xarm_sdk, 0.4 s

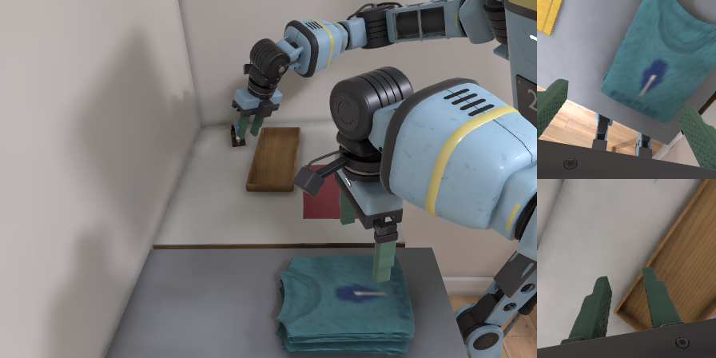R 555 -487 123, 30 -20 -93, -88 -44 -19, 32. L 484 92 229, 0 0 -100, 0 -100 0, 110. Base. Camera 678 525 656, -13 -82 -56, -97 21 -8
right.set_servo_cartesian([555.1, -487.4, 122.6, -168.3, -17.9, -66.8])
right.set_gripper_position(248)
left.set_servo_cartesian([483.6, 91.8, 229.2, 180.0, -0.1, 0.0])
left.set_gripper_position(850)
base.move(0.0, 0.0, 0.0)

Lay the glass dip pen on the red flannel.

right.set_servo_cartesian([549.9, -596.7, 97.0, -161.7, -19.8, -87.6])
left.set_servo_cartesian([483.8, 91.9, 229.0, 180.0, 0.0, 0.0])
